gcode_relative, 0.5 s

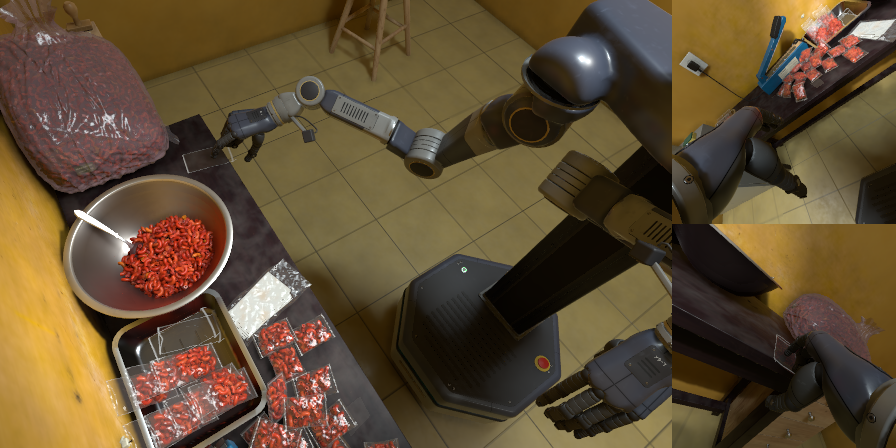R 497 -620 732, 50 -9 -86, 85 -14 51, 48, tips 15 4 125, 14 91 125, 6 43 74, -10 40 66, -21 39 60. L 304 135 928, 0 0 -100, -100 0 0, 96, tips 15 12 123, 21 -106 124, 4 -106 125, -13 -107 122, -28 -104 102. Camera 680 16 1520, -32 -39 -86, -84 54 7

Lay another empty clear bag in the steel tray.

T1 G91 G1 X-12.6 Y0.5 Z10.3 A0.0 B-3.5 C-0.1 S44.7
T1 M100 (index) 0.4 -1.8 0.2
